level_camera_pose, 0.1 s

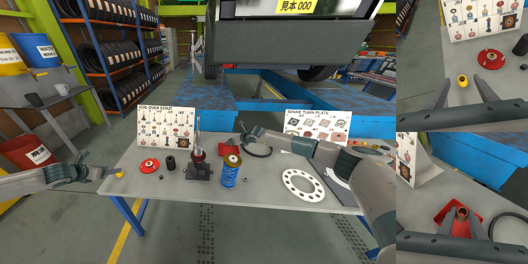R 216 586 684, -29 73 62, 91 0 42, 36. L -466 588 461, 13 73 67, 98 0 -19, 70. Base. Head 0 36. Camera 668, 0 59 81, 100 0 0
R554647421471573562591500542036 L384647365513573567598500481070 B500500500 E500500

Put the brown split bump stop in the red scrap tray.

R554648421471573562591500542030 L384648366
